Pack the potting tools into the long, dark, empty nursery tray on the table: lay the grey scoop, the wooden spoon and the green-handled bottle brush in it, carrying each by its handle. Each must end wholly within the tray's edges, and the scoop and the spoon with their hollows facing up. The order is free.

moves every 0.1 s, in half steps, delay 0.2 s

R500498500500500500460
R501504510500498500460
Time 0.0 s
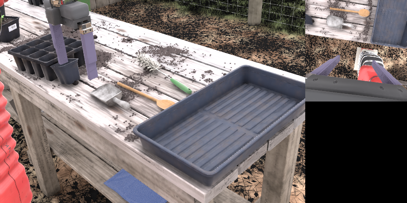C531 R445606458500600500569500427128

R507514525500492500460
R511524539500484500500
R512526545500474500460
R512528545500466500460
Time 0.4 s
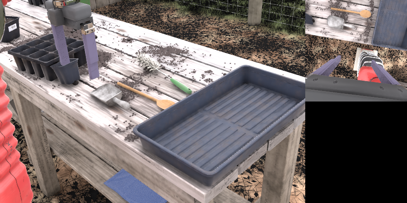C531 R446608461500600500571500430118

R512528545500460500460
R512528545502460500460
R512528547502460500463
R514528545502460500500
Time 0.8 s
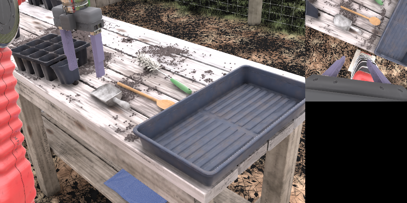C531 R448615471500600499586500450083

R514528545500460500500
R512528545500462500500
R512530545500462500500
R511530543502460500500
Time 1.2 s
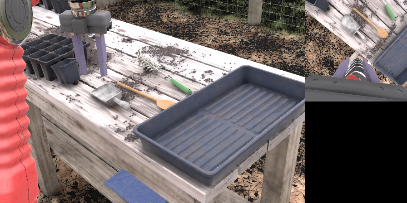C531 R451621480499600500597500476051

R511530543502460500500
R511530543502460500500
R511532543500460500500
R511532543500460500500
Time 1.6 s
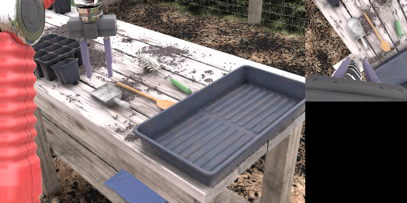C531 R453626488499600500600501500051

R511534541500462498500
R511534541502462500500
R509534539502460500500
R511536539502460500500
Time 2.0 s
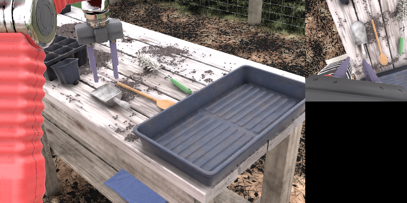C531 R456634498500600499595500531051

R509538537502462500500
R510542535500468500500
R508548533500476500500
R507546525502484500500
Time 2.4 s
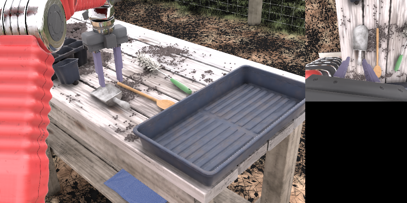C531 R458642505500600500583500556051

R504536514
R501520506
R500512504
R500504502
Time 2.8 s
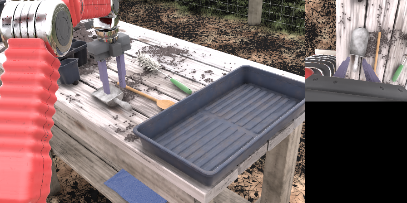C531 R459651510500600500577500564051

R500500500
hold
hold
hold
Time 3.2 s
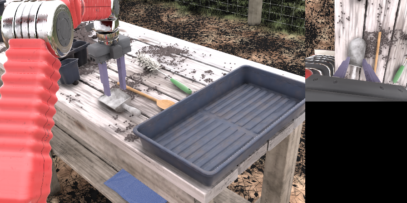C531 R459652510500600500577500563051

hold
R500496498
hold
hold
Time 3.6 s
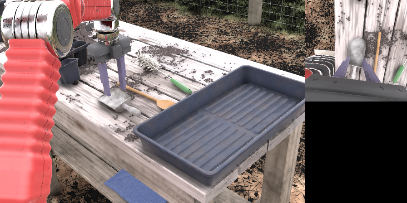C531 R459652510500600500577500563051

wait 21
R510496485
R525498471498498500500
R537502455
R540512451500496498500
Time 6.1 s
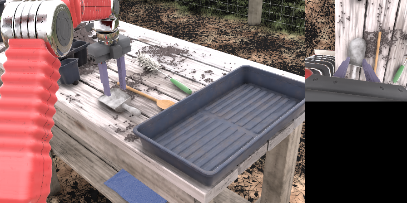C531 R460652509500600500577500563051

R531528460500496498500
R519544477
R507548491
R502538498
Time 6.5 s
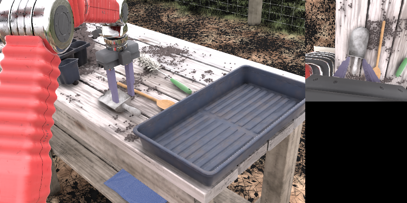C531 R467655501500600500576500565051

R500528500
R498520500
hold
hold
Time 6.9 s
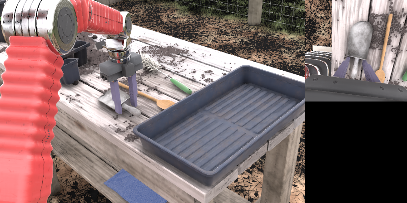C531 R468664500500600499576500565051

R500498498
hold
R500498500
hold
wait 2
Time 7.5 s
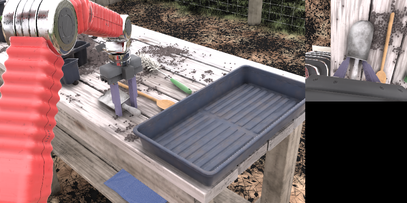C531 R468665500500600499576500565051

hold
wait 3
R500498498500500500460
R500498498500500500460
R500498500500500500460
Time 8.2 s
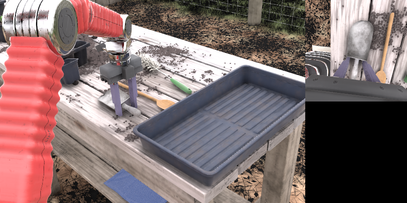C531 R468665500500600499576500565051

hold
R500498500500500500460
R500496498500500500460
hold
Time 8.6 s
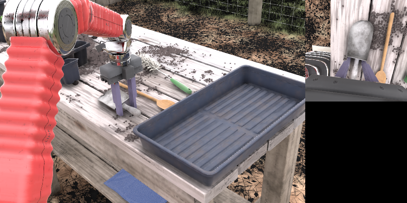C531 R468665500500600499576500565040

hold
hold
hold
hold
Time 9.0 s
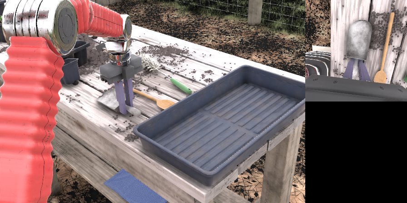C531 R468665500500600499576500565017

R500486500
R500468500
R500442500
R500422502
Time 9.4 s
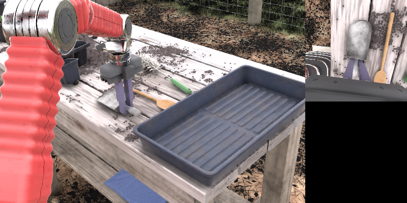C531 R468665500500600499576500565017

R508406501
R520398500500502500500
R536410498500514500500
R550432496500528500500
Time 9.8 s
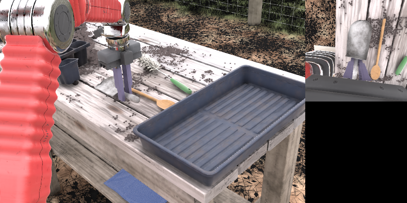C531 R468653500501600499576500565017

R558460497500536500500
R562476496500540500500
R560488495500540500500
R560492495500538500500
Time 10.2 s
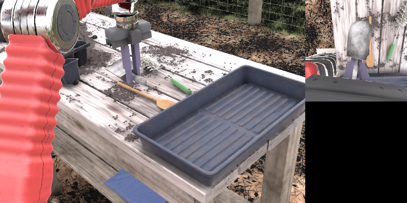C531 R478636499500600500585500552017

R560496495500538500500
R562498496502540500500
R562496496502540500500
R560498497500538498500
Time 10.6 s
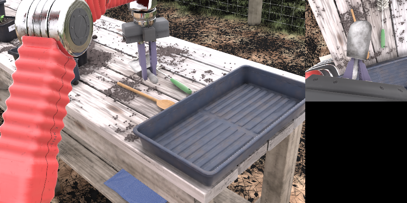C531 R489635498500600499595501530017

R560498497500538498500
R560498495500538500500
R562496494502538500500
R560498497502538500500
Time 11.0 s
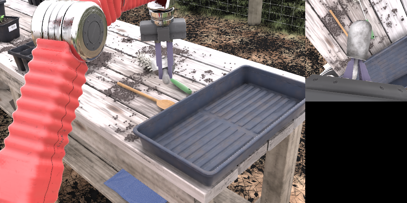C531 R503635498500600499600500499017

R560496497502538498500
R562498496500540498500
R560496495500540500500
R560498495500538500500
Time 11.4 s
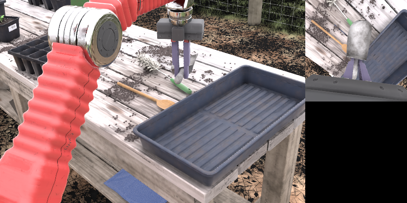C531 R515635497500600500596500472017

R560500497500538500500
R560506497500538498500
R562520496502538498500
R562538494502536498500
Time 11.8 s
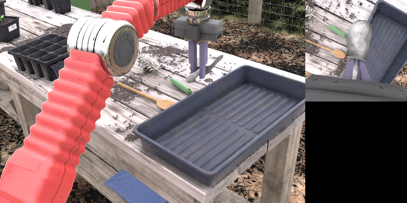C531 R526635496500600500587500450017

R552560496500524500500
R534574498500510500500
R516578498
R506570499
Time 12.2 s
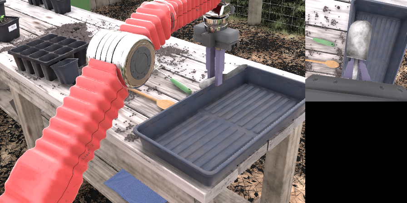C531 R540643495500600500570500428017

R502558500
R500546498
R498532498
R498518500
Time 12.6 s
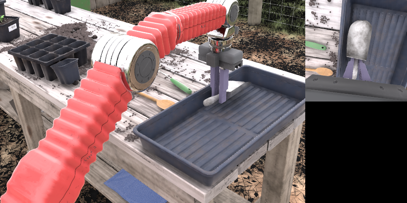C531 R542657495500600500569500428017

R498508500
R500504500500500500518
hold
hold
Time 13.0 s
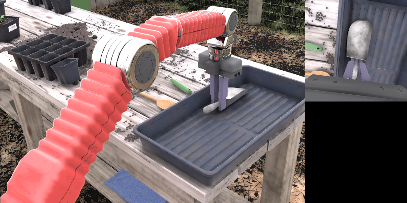C531 R542663495500600500569500428017

hold
hold
hold
hold
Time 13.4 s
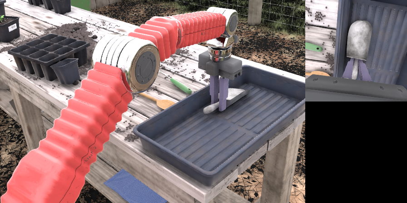C531 R542664495500600500569500428024

hold
hold
hold
hold
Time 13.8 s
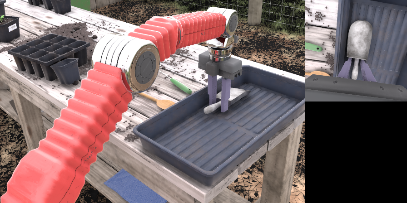C531 R542664495500600500569500428035

hold
hold
hold
R500478498
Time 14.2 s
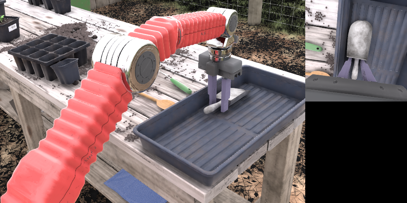C531 R542664495500600500569500428035

R500454500500498500500
R498428502504490498500
R497420504505480495517
R495426509507472493500
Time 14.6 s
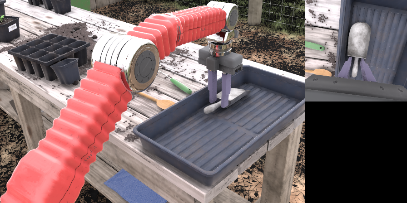C531 R542658495500600500570500429035

R494444515507466493500
R489454522509462495500
R483460526509460495500
R478468533509460495500
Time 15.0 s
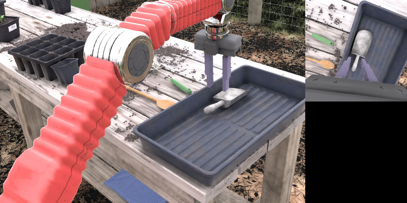C531 R541645498504600506583500445046

R474474537511460495500
R475480539512460497500
R473486542512462499500
R471494544512462499500
